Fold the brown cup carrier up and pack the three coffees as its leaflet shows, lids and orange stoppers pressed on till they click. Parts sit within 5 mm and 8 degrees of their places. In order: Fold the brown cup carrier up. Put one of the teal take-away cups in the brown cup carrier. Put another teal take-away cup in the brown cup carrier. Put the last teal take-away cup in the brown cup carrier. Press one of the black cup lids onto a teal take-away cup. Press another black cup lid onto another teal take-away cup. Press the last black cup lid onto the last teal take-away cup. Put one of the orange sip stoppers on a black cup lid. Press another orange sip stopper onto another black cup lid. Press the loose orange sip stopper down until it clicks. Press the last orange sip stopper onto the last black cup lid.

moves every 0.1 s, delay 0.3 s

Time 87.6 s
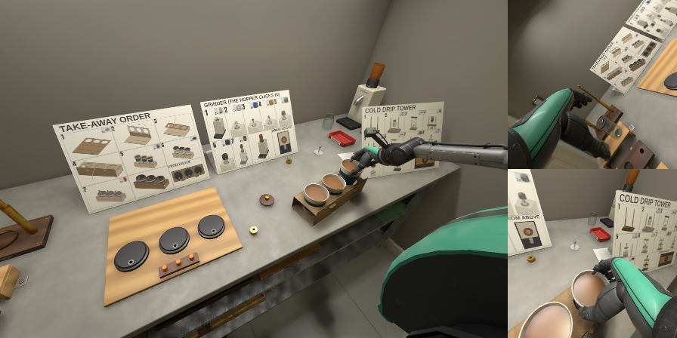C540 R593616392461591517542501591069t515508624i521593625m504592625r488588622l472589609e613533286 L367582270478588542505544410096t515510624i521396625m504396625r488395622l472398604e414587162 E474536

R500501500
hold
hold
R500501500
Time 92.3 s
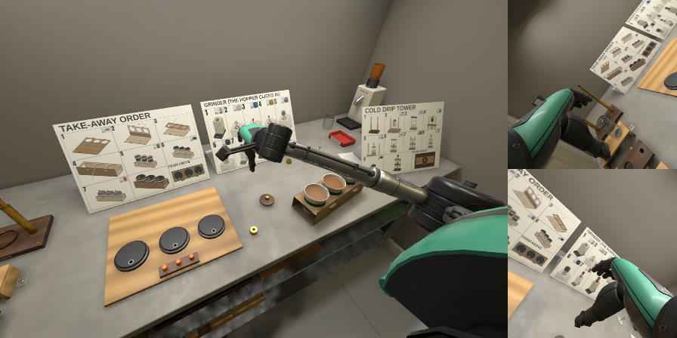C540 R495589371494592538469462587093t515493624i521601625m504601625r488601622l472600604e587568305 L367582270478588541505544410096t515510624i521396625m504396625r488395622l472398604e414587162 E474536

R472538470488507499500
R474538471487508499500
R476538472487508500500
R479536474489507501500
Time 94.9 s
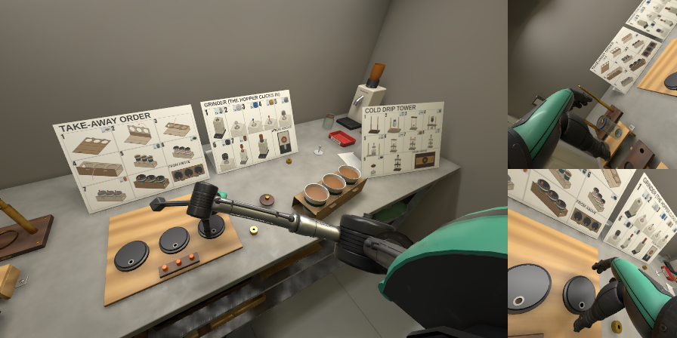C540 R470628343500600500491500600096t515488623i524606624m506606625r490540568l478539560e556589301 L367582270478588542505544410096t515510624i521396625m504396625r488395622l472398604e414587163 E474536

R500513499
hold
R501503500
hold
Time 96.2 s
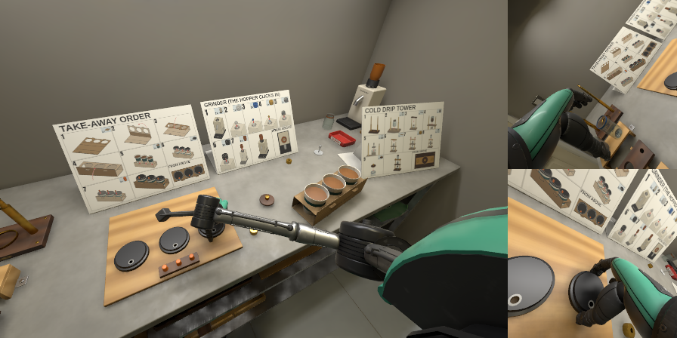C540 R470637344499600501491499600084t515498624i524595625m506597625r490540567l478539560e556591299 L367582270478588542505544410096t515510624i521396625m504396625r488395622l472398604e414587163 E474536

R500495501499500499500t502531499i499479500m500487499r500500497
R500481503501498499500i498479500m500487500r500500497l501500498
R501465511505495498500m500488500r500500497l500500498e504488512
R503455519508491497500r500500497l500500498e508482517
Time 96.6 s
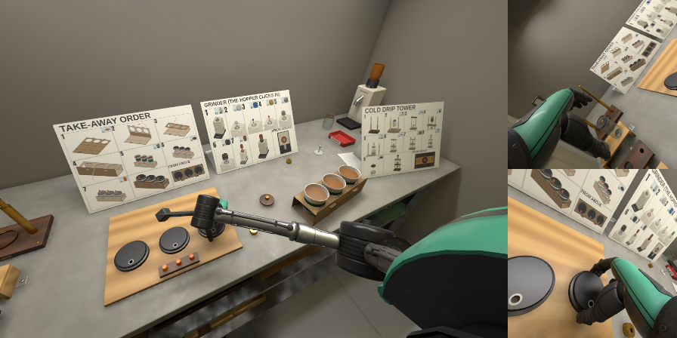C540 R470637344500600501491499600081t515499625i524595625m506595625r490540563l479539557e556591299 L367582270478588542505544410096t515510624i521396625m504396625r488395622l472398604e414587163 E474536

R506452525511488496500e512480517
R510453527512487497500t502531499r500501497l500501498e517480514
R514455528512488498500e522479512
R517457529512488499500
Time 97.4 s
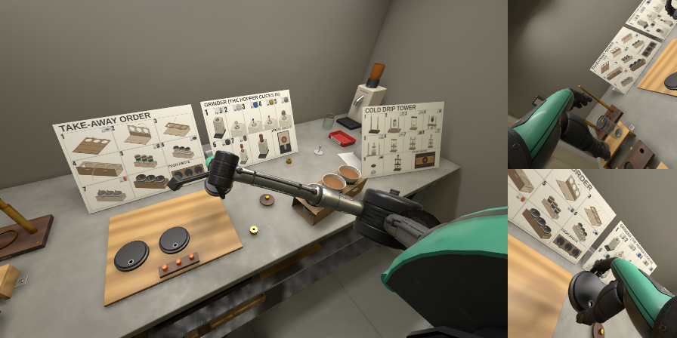C540 R477604362503596527464475590081t515498625i524594625m506594625r490541558l478541553e566578308 L367582270478588542505544410096t515510624i521396625m504396625r488395622l472398604e414587163 E474536

R535467528508491501500
R538469527507492501500
R541473526505493501500r499501499e536470489
R544475526504494501500e534468487
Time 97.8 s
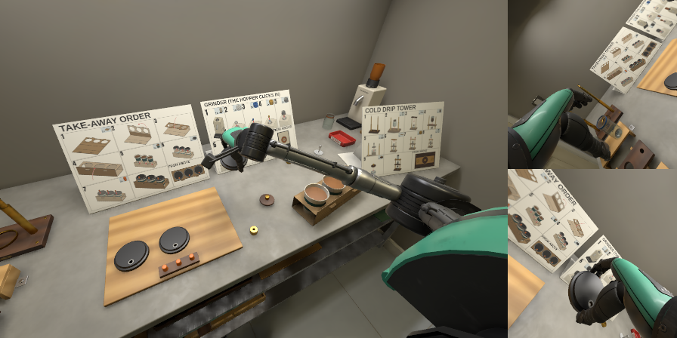C540 R489588374499591540452464580081t516498625i524594625m506594625r490542557l478541551e580569308 L367582270478588542505544410096t515510624i521396625m504396625r488395622l472398604e414587163 E474536

R546478525503495501500
R548481523503496501500
R550486521
R552490519499499500500
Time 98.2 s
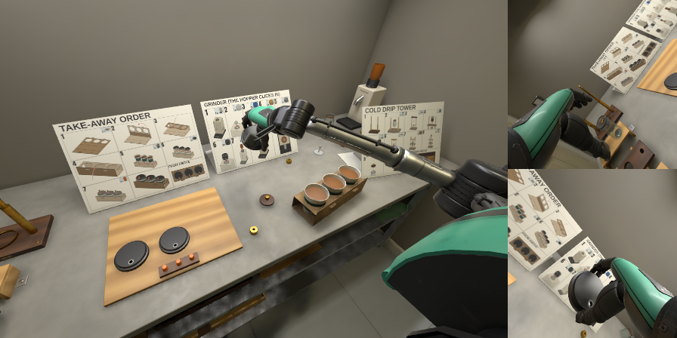C540 R506577385493588547445458572081t516498625i524594625m506594625r490543556l478541551e595557304 L367582270478588542505544410096t515510624i521396625m504396625r488395622l472398604e414587163 E474536

R552498514496501499500
R553507509493504499500t501531499
R553515505491507499500
R553518502490508499500
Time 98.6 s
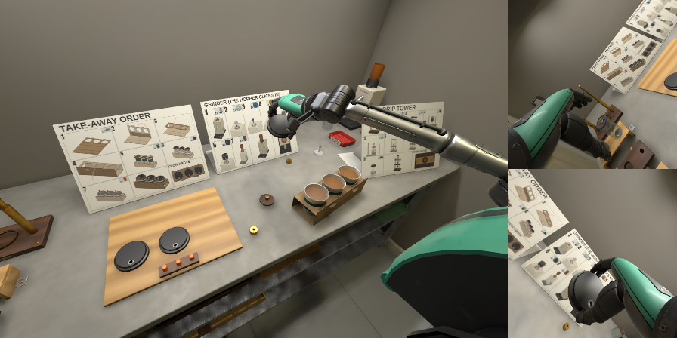C540 R526572393492588547442457570081t516498625i524594625m506594625r489543556l478542551e605546297 L367582270478588542505544410096t515510624i521396625m504396625r488395622l472398604e414587163 E474536

R551520501490508499500
R550521500489509499500
R550523500489509499500
R550524499488509500500
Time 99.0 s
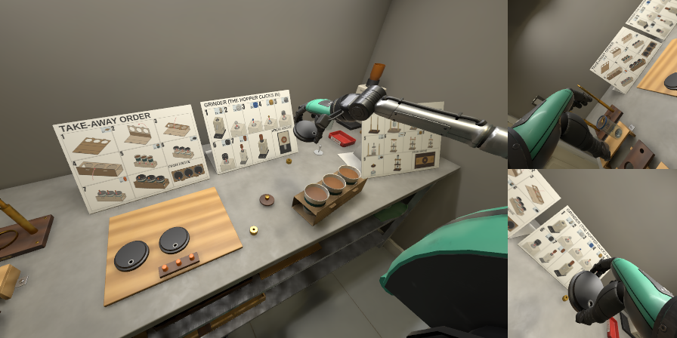C540 R548579395497593536449467579081t516498625i524594625m506594625r489543556l478542551e611538290 L367582270478588542505544410096t515510624i521396625m504396625r488395622l472398604e414587163 E474536

R549525498488509500500
R549527498488509500500
R547527498489509501500
R545527498489509501500t500531499i498479500m501489499
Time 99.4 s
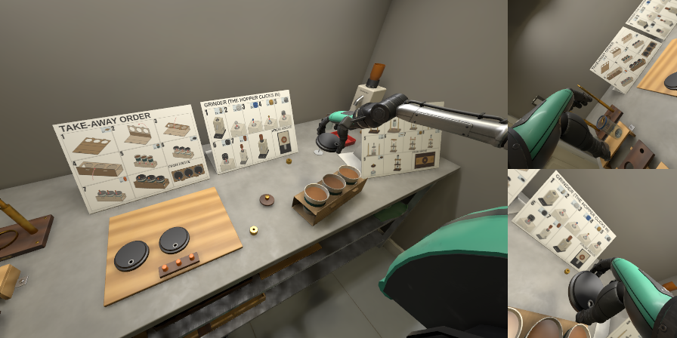C540 R569589394500598521460481590081t516498625i524594625m506594625r489543556l478542551e613534287 L367582270478588542505544410096t515510624i521396625m504396625r488395622l472398604e414587163 E474536

R538525497491508501500
R527520498494506501500
R516512499496504500500
R507506499
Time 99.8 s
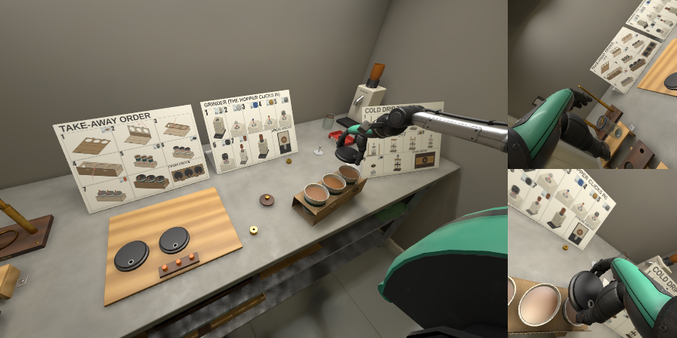C540 R588600393500600505471496596081t515498625i524594625m506594625r489543556l478542551e613535287 L367582270478588542505544410096t515510624i521396625m504396625r488395622l472398604e414587163 E474536

hold
R500500500
hold
hold
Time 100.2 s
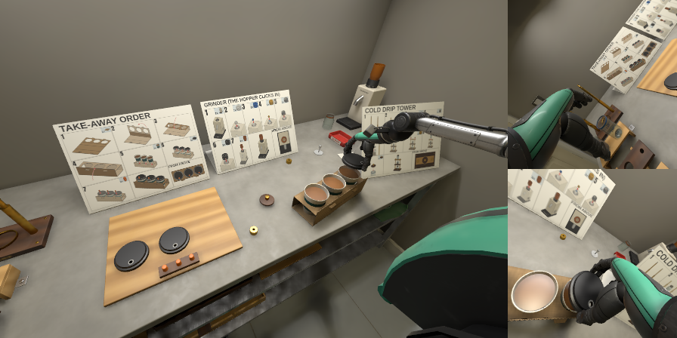C540 R594605392500600500476500597081t515498625i524594625m506594625r489543556l478542551e612537288 L367582270478588542505544410096t515510624i521396625m504396625r488395622l472398604e414587162 E474536

R500509500
R500518501
R500524501
R500524502t503531499
R500523501
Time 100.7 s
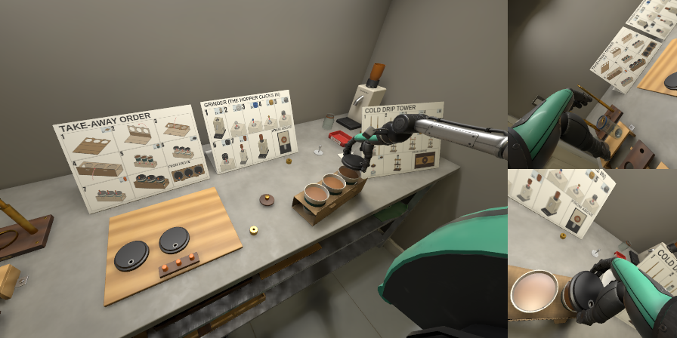C540 R594607392500600500476500597081t515498625i524594625m506594625r489543556l478542551e612537289 L367582270478588542505544410096t515510624i521396625m504396625r488395622l472398604e414587163 E474536

R500519500
R500511499
hold
hold
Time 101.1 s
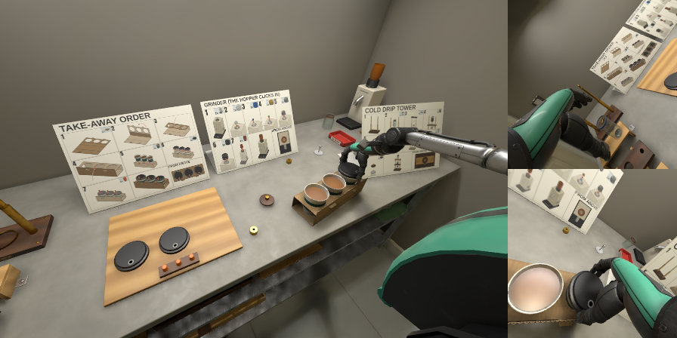C540 R594617393500600500476500597081t516498625i524594625m506594625r489543556l478542551e610542291 L367582270478588542505544410096t515510624i521396625m504396625r488395622l472398604e414587162 E474536

Rt501516501i499489501m500494500
R499501500t500499500i500499500m500499500
R499500499i500501500m500501500
R499497499t500499500i500502500m500502500
R500491499t500499500i500502500m500502500
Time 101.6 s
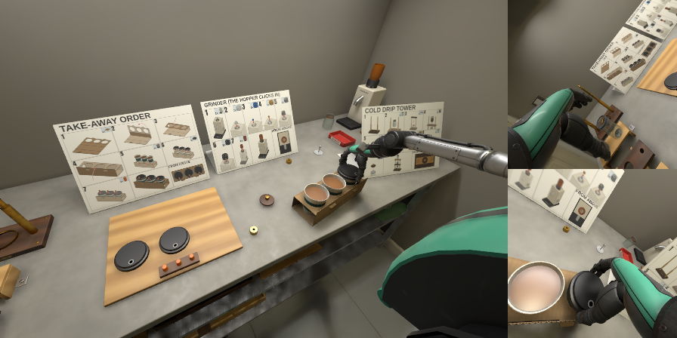C540 R594618393500600500476500597082t516498624i524595625m506595625r489543556l478542551e610543291 L367582270478588542505544410096t515510624i521396625m504396625r488395622l472398604e414587163 E474536

R500486500t501498500i500502500m500502500
R500488501t500496500i500506500m500505500r500500503l500499503
R500493500t500497500i500504500r500499504
Rt500499500r500498507l501498506
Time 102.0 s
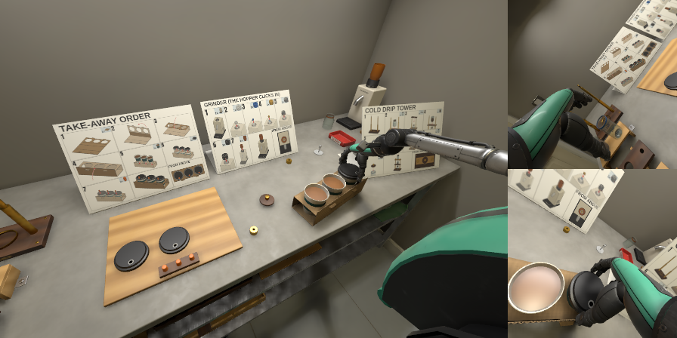C540 R594616393500600500476500597087t515495624i524597625m506597625r489543556l478542551e610542290 L367582270478588542505544410096t515510624i521396625m504396625r488395622l472398604e414587162 E474536

hold
Rr500501503l500500503
Rr500500502l500500502
Rt500503500i500495500m500496500r500499503l501500502
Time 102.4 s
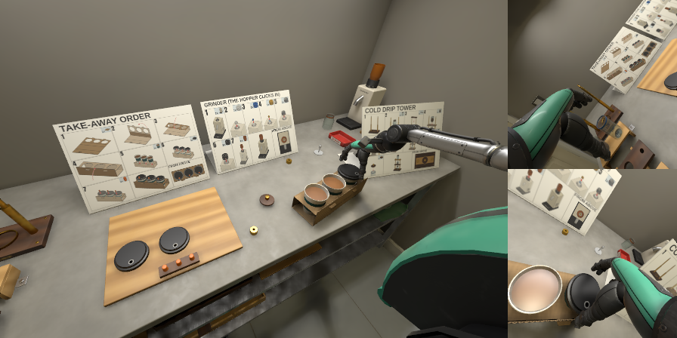C540 R594614393500600500476500597095t515492624i524601625m506602625r490541562l478539556e611541290 L367582270478588542505544410096t515510624i521396625m504396625r488395622l472398604e414587163 E474536

R500499501t500509500i500489500m500491500
R500498501t500512500i500486500m500487500
Rt500511500i500486501m500487501
Rt499512500i500488501m500488501
R500500500t500511500i500494500m500494500
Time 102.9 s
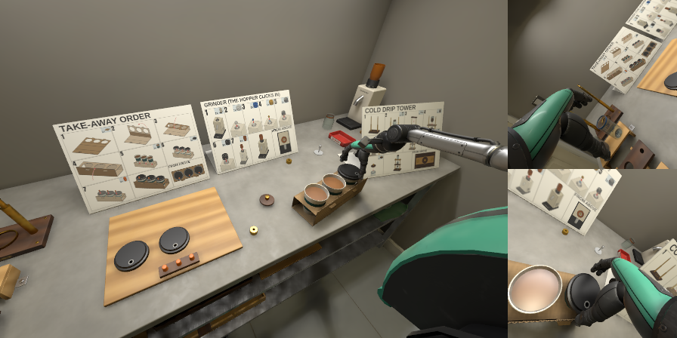C540 R594614393500600500476500597085t515496625i524595625m506597625r490540566l479539559e611541290 L367582270478588542505544410096t515510624i521396625m504396625r488395622l472398604e414587163 E474536

R500501500t500504500i500496500m500495500
R500502500t500503500m500496500
R500503500i500498500m500498500
R500505499t500511499i499494499m500495499r500501498l500500499
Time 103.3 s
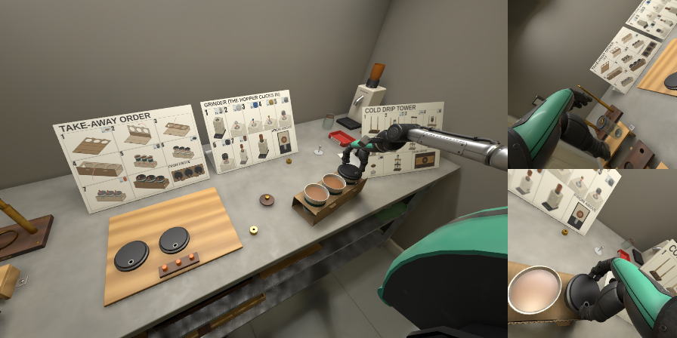C540 R594613393500600500476500597055t515511625i524580626m506582626r490540566l479539559e611541290 L367582270478588542505544410096t515510624i521396625m504396625r488395622l472398604e414587163 E474536

R500509499t500501500i500499500m500499500r501500500l500500501
R501514499t500499500i500501500l500500501
R501518499r500500501
R501519499i500502500m500502500
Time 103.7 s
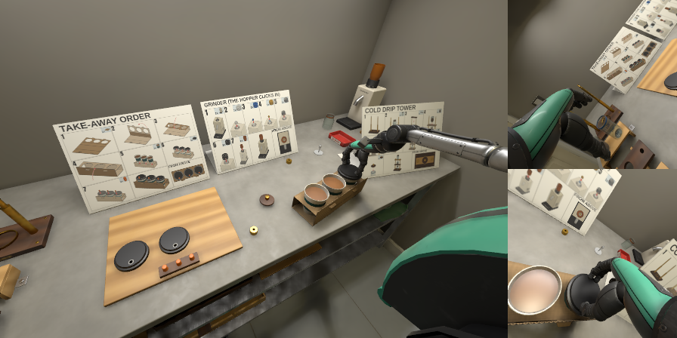C540 R594614393500600500476500597047t515516624i524577625m506578625r490540566l479539559e610541290 L367582270478588542505544410096t515510624i521396625m504396625r488395622l472398604e414587163 E474536

hold
R501518499
Rt500497501i500503501m500502501
R501516499
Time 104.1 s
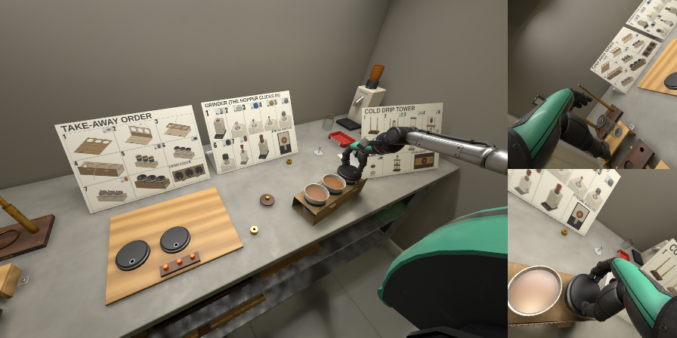C540 R594615395500600501476499597046t515517624i524577625m506577625r490540566l479539560e611543292 L367582270478588542506544410096t515510624i521396625m504396625r488395622l472398604e414587164 E474536

R501504499m501503501
R501492499
R500490500i500503500
Rt500501500i500500499m500499500
R499497499i500499500
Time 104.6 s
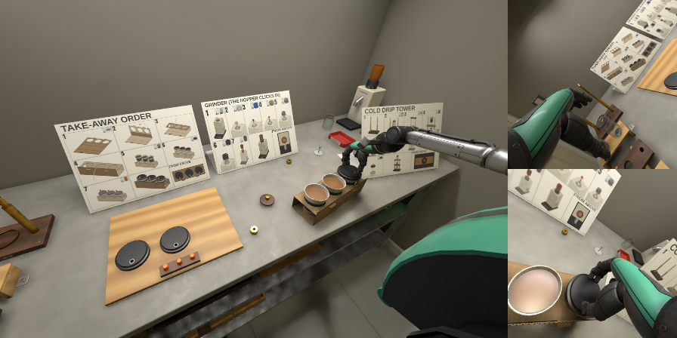C540 R594614394500600500476500597047t515516624i524578626m506579625r490540566l479539560e611542291 L367582270478588542506544410096t515510624i521396625m504396625r488395622l472398604e414587163 E474536

R500498499i500498500
R500499500t500497499i500502500m499503499
R501497500t500491500i500508500m499509500
R498492501t500486500i500514500m500514500
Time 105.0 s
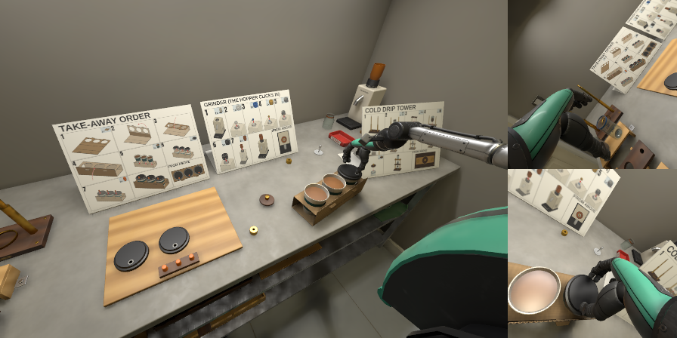C540 R594612393500600500476500597050t515515625i524580625m507579626r490540566l479539560e611540290 L367582270478588542505544410096t515510624i521396625m504396625r488395622l472398604e414587163 E474536

R488483501503498500500t500483500i500516500m500516500
R476476501506496500500t500484499i500516499m500516499
R463472501508494501500m500510500
R454472501509492501500m500505500
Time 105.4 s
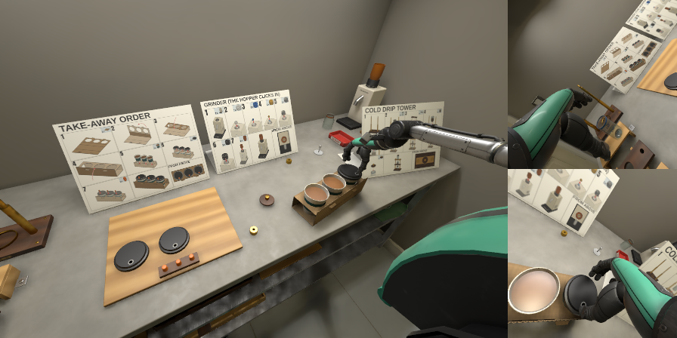C540 R593610393500600500476500597066t515507625i524587626m506588626r490540566l479539560e611540289 L367582270478588542505544410096t515510624i521396625m504396625r488395622l472398604e414587162 E474536

R449472501510492501500i500501500
R448473501510492502500
R448475499510492502500
R447476499509492503500
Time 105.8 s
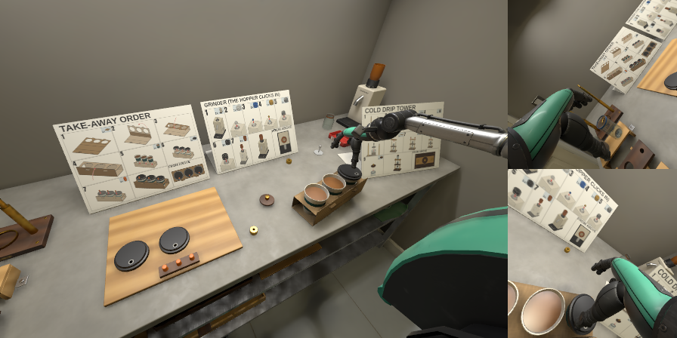C540 R580600394499599510468490594096t515491624i524603625m506603625r490540566l479539560e612536288 L367582270478588542505544410096t515510624i521396625m504396625r488395622l472398604e414587163 E474536

R447476498509493503500
R446478498509493503500
R446480497509494503500
R446481496509494503500
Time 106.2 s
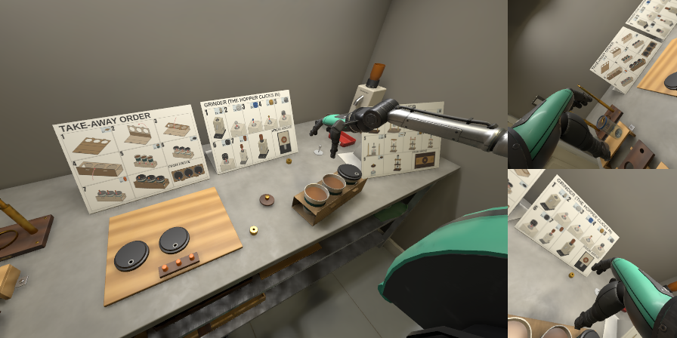C540 R558589394495597524459476588096t515490624i524603625m506603625r490540566l479539560e612536289 L367582270478588542505544410096t515510624i521396625m504396625r488395622l472398604e414587163 E474536

R445482495508494503500e487517515
R445484493507495502500e484518517
R444485492507496502500e481518519
R444489490506497502500e477524519
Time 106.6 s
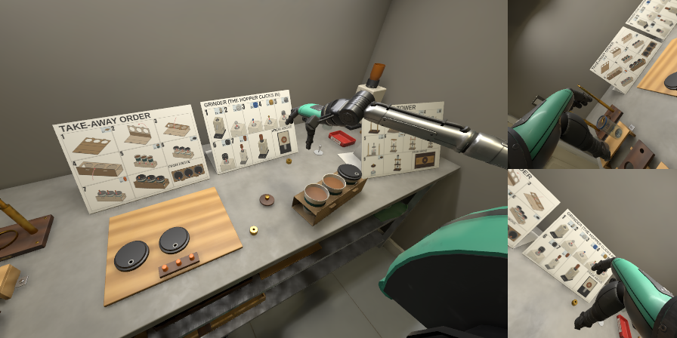C540 R536580393489593535452464580096t515490624i524603625m506603625r490540566l479539560e609542293 L367582270478588542505544410096t515510624i521396625m504396625r488395622l472398604e414587163 E474536

R443493487505498502500e473525520
R444497484503500502500
R445502480501502501500
R446506477500503500500
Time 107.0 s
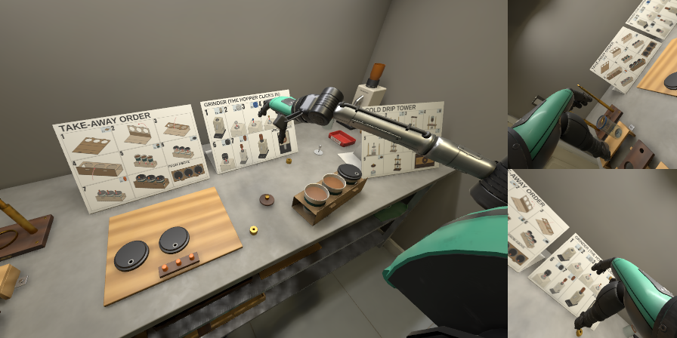C540 R513573391484589543449455573096t515490624i524603625m506603625r490540566l479539560e601550301 L367582270478588541505544410096t515510624i521396625m504396625r488395622l472398604e414587163 E474536

R448511474499505499500
R449514473498506499500
R451517471496508499500e452520511
R454521469495509498500e451517508
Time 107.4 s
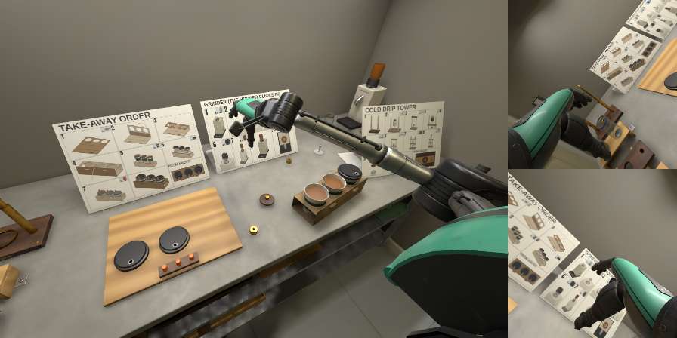C540 R490573383483587545451453573096t515490624i524603625m506603625r490540566l479539560e587561308 L367582270478588542505544410096t515510624i521396625m504396625r488395622l472398604e414587162 E474536

R458525468494510498500
R461527467493511498500
R464530466491512498500
R467533465490512499500
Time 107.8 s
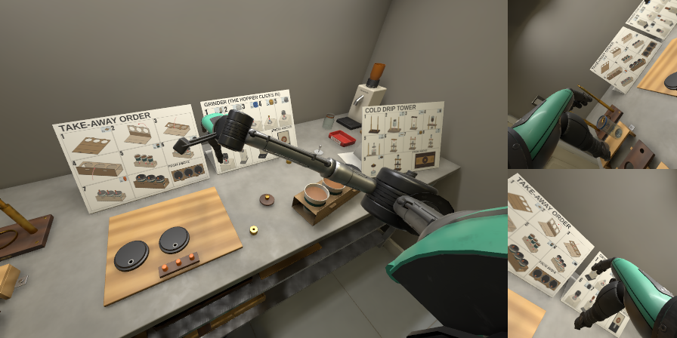C540 R470581371490590542459457580096t515490624i524603625m506603625r490540566l479539560e567570313 L367582270478588542505544410096t515510624i521396625m504396625r488395622l472398604e414587162 E474536

R472536465489513499500
R476538465488514500500e461513485
R480540465488515500500e465513483
R483542465488515501500e470514480
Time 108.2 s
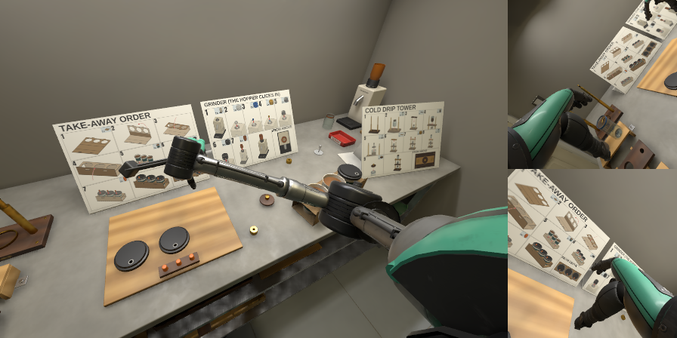C540 R455593357497595532472469591096t515490624i524603625m506603625r490540566l479539560e547577311 L367582270478588541505544410096t515510624i521396625m504396625r488395622l472398604e414587162 E474536

R487543467487514502500e476515479
R491540471488513502500
R495534478491510502500
R498524485494507501500
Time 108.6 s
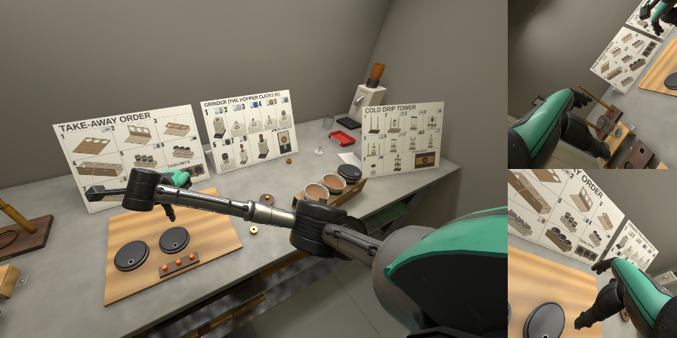C540 R447610342502599515492485599096t515490624i524603625m506603625r490540566l479539560e532583304 L367582270478588541505544410096t515510624i521396625m504396625r488395622l472398604e414587163 E474536

R500513493497504501500
R500505497
hold
hold
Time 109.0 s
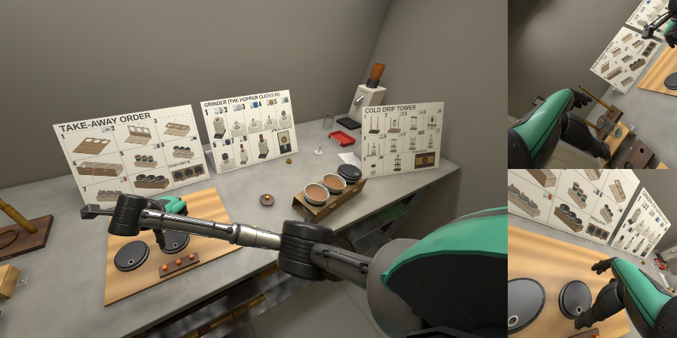C540 R444624332500600501507499600096t515490624i524603625m506603625r490540566l479539560e527588297 L367582270478588542505544410096t515510624i521396625m504396625r488395622l472398604e414587163 E474536

hold
R500512500t500497499i500503499m500503500
R501524500
R501529499
R501525499
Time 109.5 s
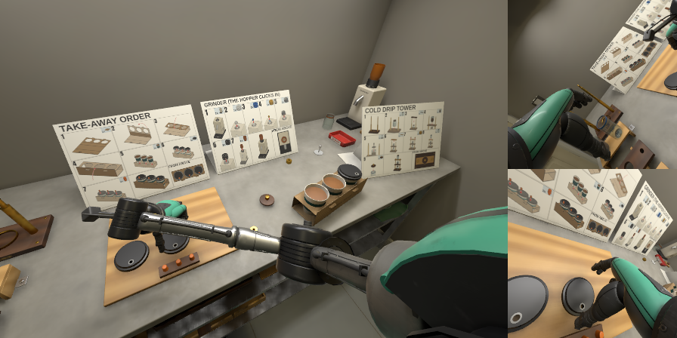C540 R444626331500600500509500600096t515490624i524603625m506603625r490540566l479539560e526589296 L367582270478588542505544410096t515510624i521396625m504396625r488395622l472398604e414587163 E474536

R500515499
R501506500
hold
hold
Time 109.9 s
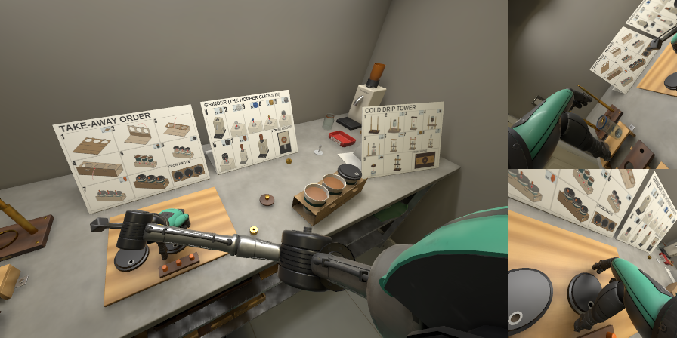C540 R444636331500600500509500600096t515488623i524606624m506606625r490540566l479539560e527591294 L367582270478588542505544410096t515510624i521396625m504396625r488395622l472398604e414587162 E474536

hold
hold
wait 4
Rm501500501
hold
